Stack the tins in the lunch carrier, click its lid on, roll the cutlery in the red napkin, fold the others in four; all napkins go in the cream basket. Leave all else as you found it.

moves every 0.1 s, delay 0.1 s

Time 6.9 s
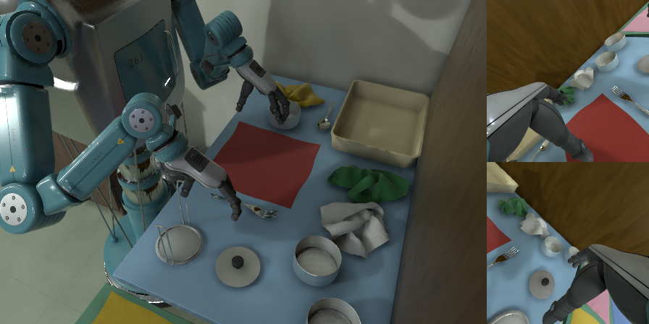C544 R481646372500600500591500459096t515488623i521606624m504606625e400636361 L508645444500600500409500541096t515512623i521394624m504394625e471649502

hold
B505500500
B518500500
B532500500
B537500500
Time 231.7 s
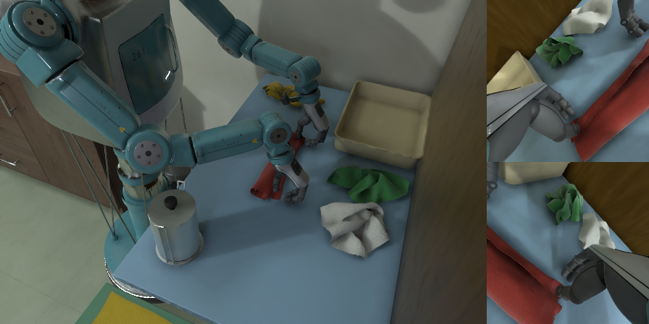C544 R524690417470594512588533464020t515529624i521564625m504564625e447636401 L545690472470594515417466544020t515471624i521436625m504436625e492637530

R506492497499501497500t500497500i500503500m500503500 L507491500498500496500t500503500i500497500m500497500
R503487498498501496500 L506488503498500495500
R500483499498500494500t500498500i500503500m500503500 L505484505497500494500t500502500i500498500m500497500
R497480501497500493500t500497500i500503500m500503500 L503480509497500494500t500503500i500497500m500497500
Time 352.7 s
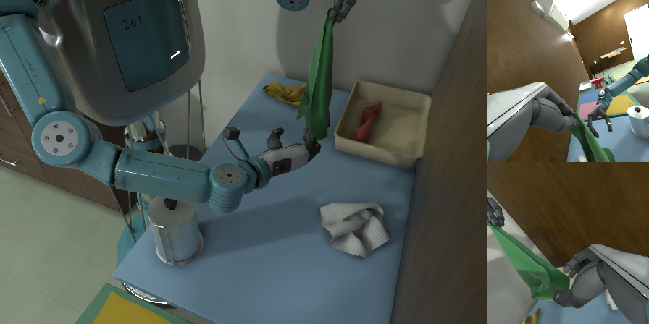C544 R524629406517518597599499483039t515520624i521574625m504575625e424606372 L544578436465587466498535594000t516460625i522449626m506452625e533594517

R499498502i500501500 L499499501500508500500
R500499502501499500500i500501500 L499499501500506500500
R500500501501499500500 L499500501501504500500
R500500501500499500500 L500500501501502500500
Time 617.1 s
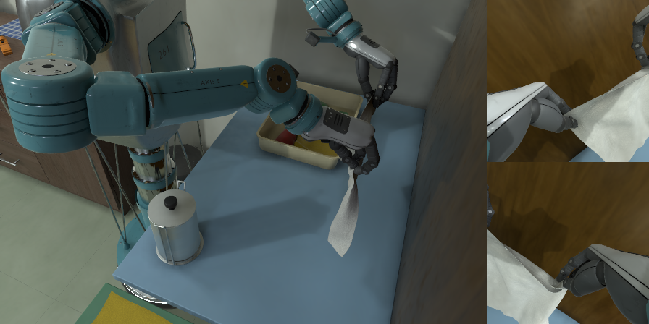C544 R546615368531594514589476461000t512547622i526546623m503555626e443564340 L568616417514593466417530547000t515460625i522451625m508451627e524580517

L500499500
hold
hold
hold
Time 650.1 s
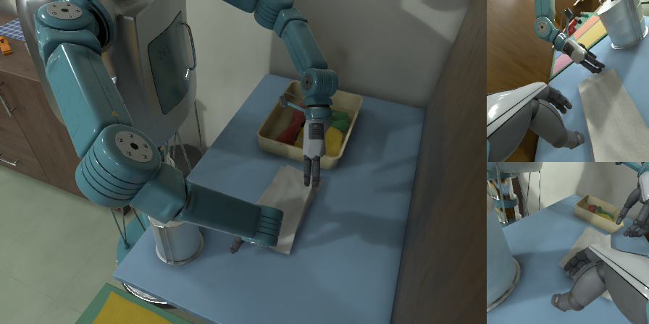C544 R496688378462593501541516590052t515513624i521580625m504580625e453595345 L539671416505600496508504600052t515487625i522420626m504419626e518602506

R501503499
R501505499
R500504500
hold
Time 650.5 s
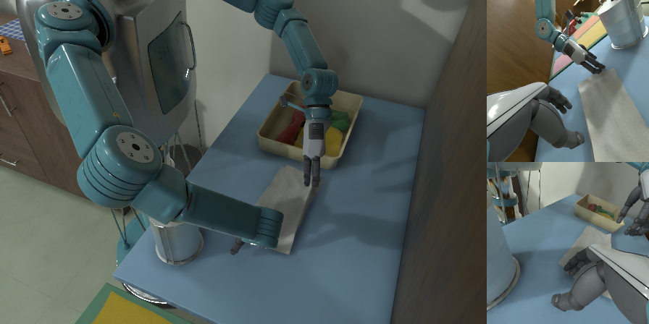C544 R496689378462593501541516590052t515513624i521580625m504580625e454596346 L539671416505600496508504600052t515487625i522420626m504419626e518602506

hold
hold
R500501500
hold
R500501500
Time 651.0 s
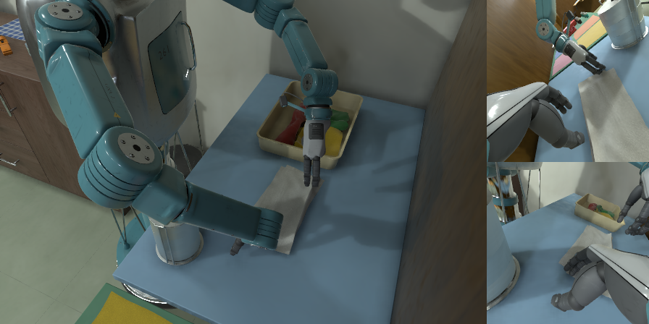C544 R496690378462593501541516590052t515513624i521580625m504580625e454596346 L539671416505600496508504600052t515487625i522420626m504419626e518602506

R500501500
R500502500
hold
R498501502
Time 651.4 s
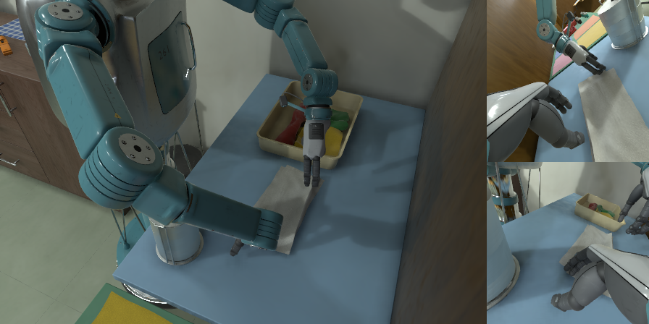C544 R496690378462593501541516590052t515513624i521580625m504580625e454597346 L539671416505600496508504600052t515487625i522420626m504419626e518602506

R495501503m500501500
R494501503
R494501504
R494501504
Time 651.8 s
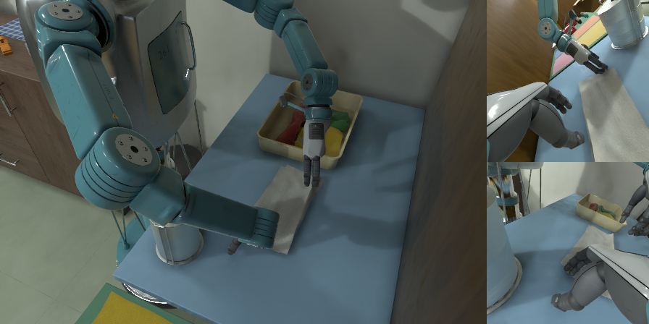C544 R494691380462593501541516590052t515513624i521580625m504579625e453596345 L539671416505600496508504600052t515487625i522420626m504419626e518602506

R494501504
R494501505m500502501
R494501505
R495501505
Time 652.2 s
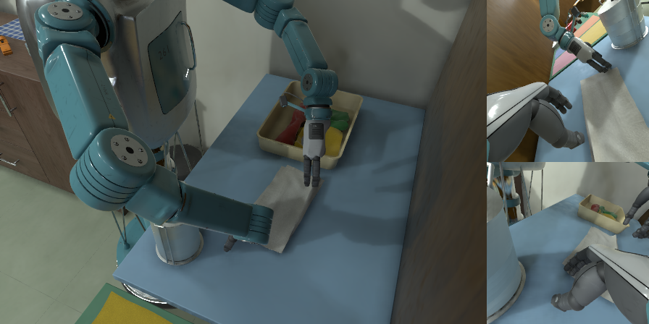C544 R492691381462593501541516590052t515513624i521580625m504579625e452596345 L539671416505600496508504600052t515487625i522420626m504419626e518602506

R496501506
R497501504m500503501
hold
hold
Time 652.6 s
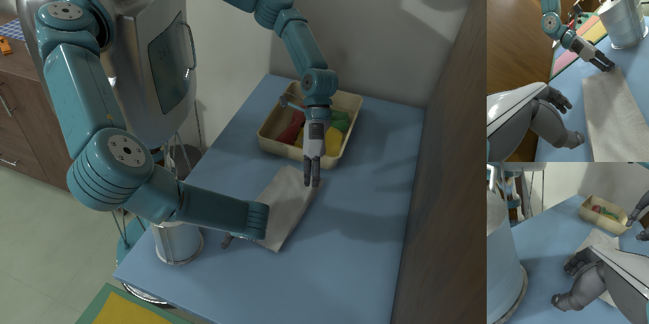C544 R490690383462593501541516590052t515513624i521580625m504580625e451596344 L539671416505600496508504600052t515487625i522420626m504419626e518602506

R500498500
R500495500m501503501
R503490502500500499500
R507486503500500498500m500499500
R512483505500501496500
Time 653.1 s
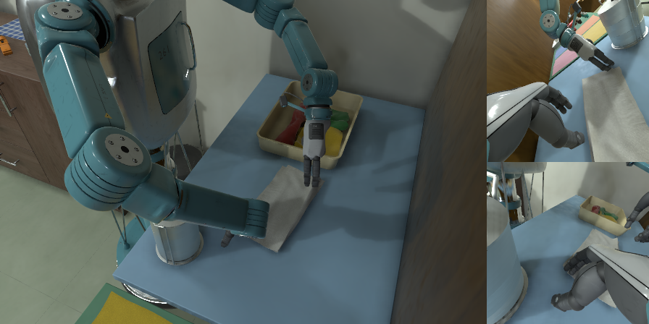C544 R491687384463593501541516590053t515513624i521580625m505582626e450593343 L539671416505600496508504600052t515487625i522420626m504419626e518602506

R516483508501501495500m499498499
R520484509501501494500
R521485510501501494500
R520487509501501494500
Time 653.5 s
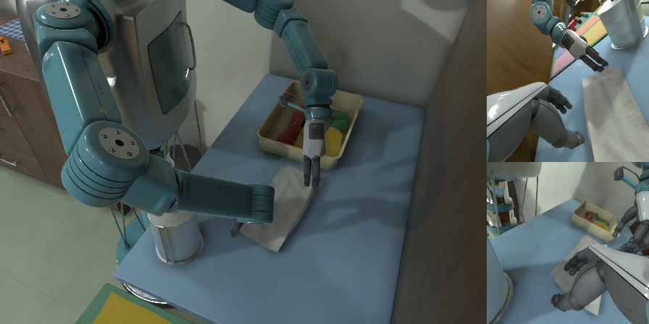C544 R497681386469595502543512589052t515513624i521580625m504580625e450591343 L539671416505600496508504600052t515487625i522420626m504419626e518602506

R517489508501501494500
R512492505500501496500
R507495503500501498500e504495501
hold
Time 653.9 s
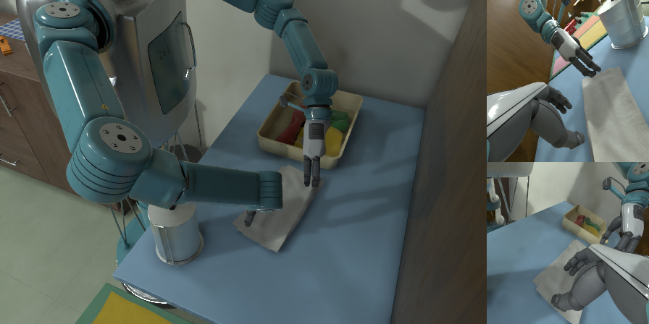C544 R505676390477597503546508589052t515513624i521580625m504580625e453589344 L539671416505600496508504600052t515487625i522420626m504419626e518602506

hold
hold
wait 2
R501501503500500499500 L499502499500501499500
R502502508500500498500t500498500i500502500m500502500 L497504497500502499500t500502500i500498500m500498500
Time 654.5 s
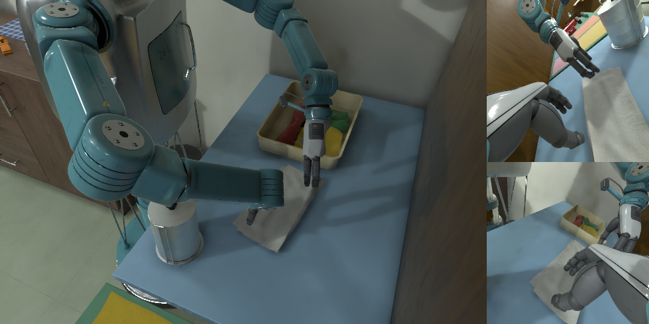C544 R506676390478597503546508588052t515513624i521580625m504580625e453589344 L539671416505600496508504600052t515487625i522420626m504419626e518602506

R503503514500501497500 L495507495500505499500
R505505519500502495500t500497500i500503500m500503500 L493509494500507498500
R506507525500502494500 L492512492500509497500t500502500i500498500m500498500
R507507528499503493500t500498500i500502500m500502500 L490514491500510497500t500502500i500498500
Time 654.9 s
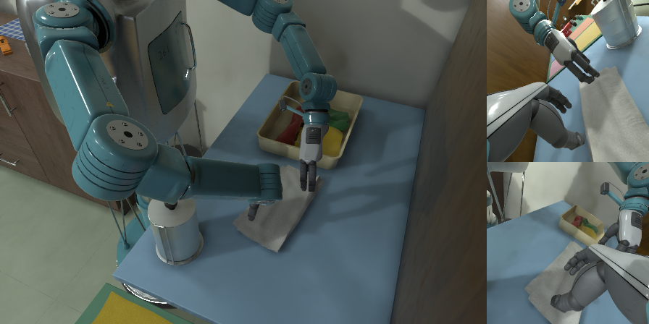C544 R507678395482598504548505588056t515512624i521582625m504582625e454590344 L537673414507600495515504599055t515488625i522418626m504418626e516604504

R508507530499503493500t500497500i500503500m500503500e516497509 L490514491501510497500t500504500i500496500m500497500
R507508529500502493500i500502500e520496512 L490515490500510497500t500503500
R507511527500502494500t500496500i500503500m500503500e519499513 L492516490500509497500t500504500i500497500m500496500
R507513524500502495500e516506513 L493519492500508497500
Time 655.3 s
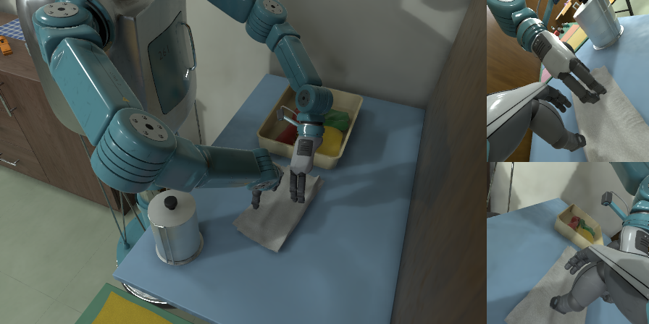C544 R511681408492600503551501586061t515509624i521585625m504585625e461589348 L533679410510599494529502596061t515491625i522415626m504415626e512609497

R505516519500501497500e511513511 L494519493500505498500
R504517514500501498500e506516509 L496519494500503499500
R503514508 L498514496
R502509504 L499509498
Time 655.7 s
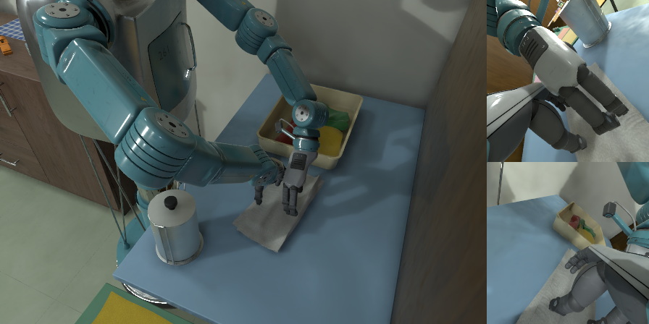C544 R513688417497600503553499585066t515506624i521587625m504587625e466595354 L531688407512599493538502593066t515494625i522413626m504412626e503613487

R501504502 L500505499
hold
hold
hold
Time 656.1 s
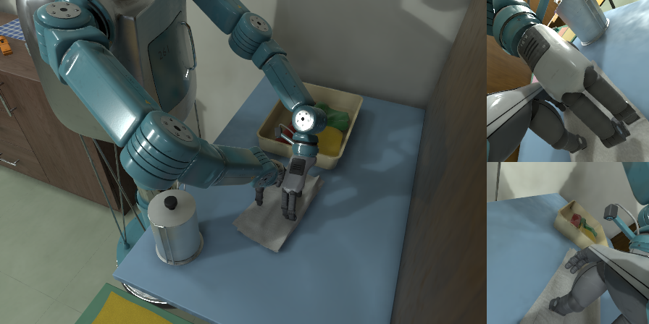C544 R514690418498600503553499585066t515506624i521587625m504587625e467596355 L531690407512599493538501593066t515494625i522413626m504412626e502613485

R502503498499500498500 L500503501
R504506497498500497500e499504501 L499505501
L499504500
hold
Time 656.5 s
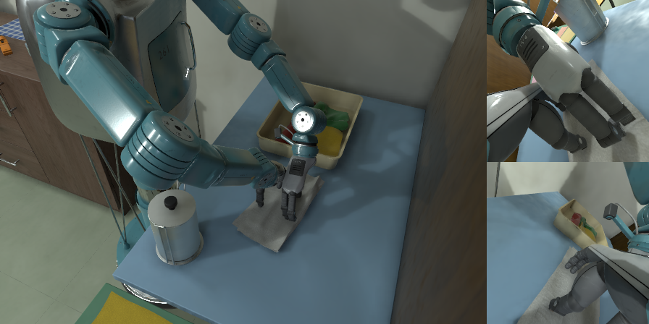C544 R515691417500600502553499585066t515506624i521587625m504587625e467596355 L530691407512599493538501593066t515494625i522413626m504412626e501614485

hold
hold
hold
R500502500 L500502500
R500504500 L500504500
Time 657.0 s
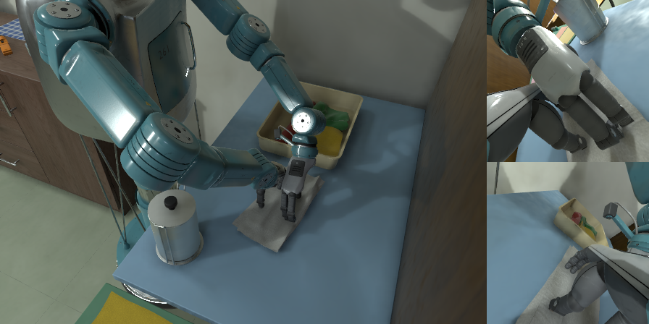C544 R515691417500600501553499585066t515506624i521587625m504587625e467597355 L530691407513599493538501593066t515494625i522413626m504412626e500614484

R500504500 L500504500
R500504500 L500504500
R500504500 L500505500i499499500m500501500
R500505499t501502500 L500505501t501494500i499502500m500503500
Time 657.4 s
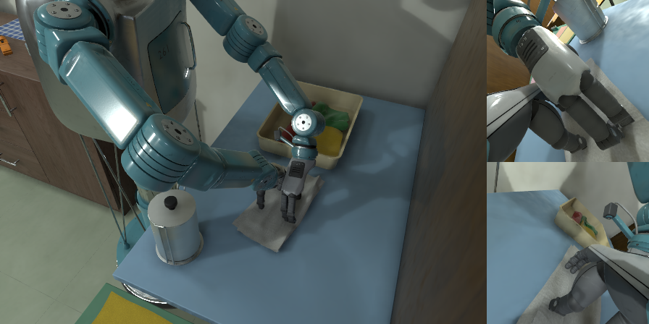C544 R515693417500600501553499585067t515505624i521587625m504587625e467598356 L530693407512599493538502593066t515494625i522414626m504412626e497613480

Rt501508500i500496500m500498500 Lt501484499i499509500m500506499
R499504499t501514500i500492500m500496500 Lt502473497i500516499m500509498
Rt501518500i499490500m500494500 Lt502472496i500518498m500509498
Rt501519498i500489499m500493499 Lt502481497m500507499
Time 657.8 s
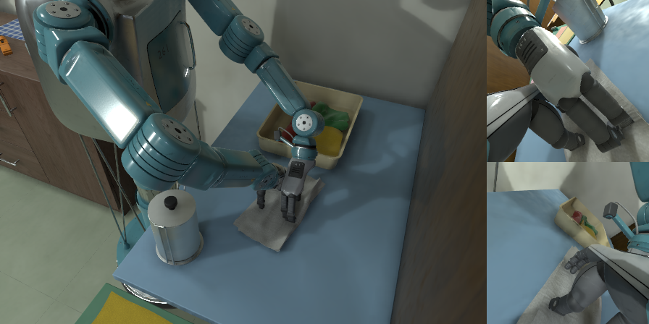C544 R515693417500600501553499585058t515511624i521582625m504584625e467598356 L530693406512599493538502593042t515478624i520422625m504420624e496613479

Ri500491499m500494499 L501504502t500498499i500504499m500502500
Rt500508499m500494500 Lt499514502i501493501m500496501
R499503500t500501501 Lt499522503i501488502m500493502
Rt499498501m500497501 Lt499520502i501487501m500494501
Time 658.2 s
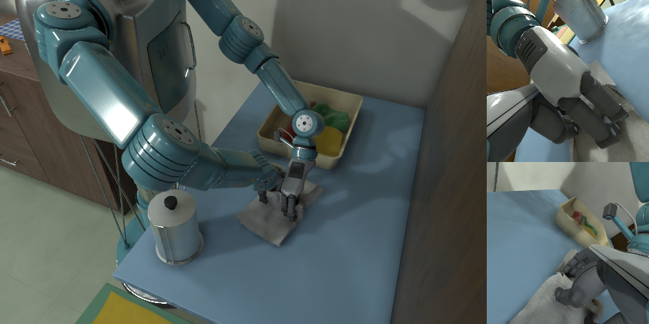C544 R515693417500600501553499585035t516526622i521574625m504577624e467598356 L530693406512599493538502593030t516471622i520429624m504423624e496613479

R499504499 Lt500517502i500488501
Ri500500501m500498501 L500504502t500513500i500490500
Rt500497501m500498500 Lt501510500i500493500
Lt502505500i500497500m500502500
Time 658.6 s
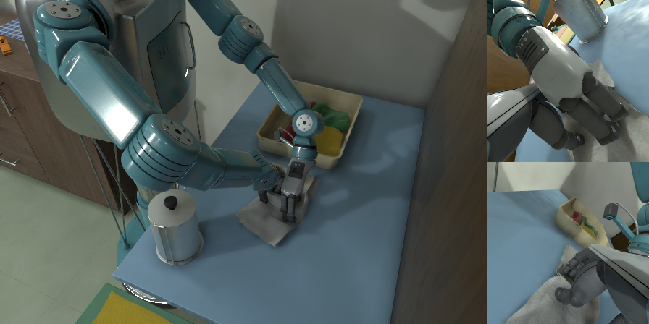C544 R515693417501600501553498585033t515525623i521572625m504574625e467598356 L530693406513599493538502593060t514491624i521416625m504417625e496613479

Rt500495501i500503500m500501500 Lt502493500i500502500
Rt500491501i500507500m500505500 Lt502482499i500510500m500504500
Rt500488501i500509500m500507500 Lt503472496i500516499m500507499
Rt500487501i500508500m500507500 Lt503472495i500517498m500508498
